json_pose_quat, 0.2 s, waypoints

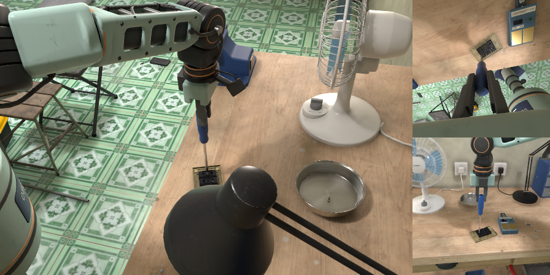R 567 -185 181, 0 0 -100, -73 -68 0, 19. Camera 269 -782 775, 32 65 -69, 87 -49 -5
{"arm": {"position": [0.567, -0.185, 0.181], "rotation": [0.002, 0.917, -0.400, 0.000], "gripper": 0.019}}

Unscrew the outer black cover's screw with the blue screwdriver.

{"arm": {"position": [0.568, -0.183, 0.172], "rotation": [-0.002, 0.999, -0.049, -0.001], "gripper": 0.000}}
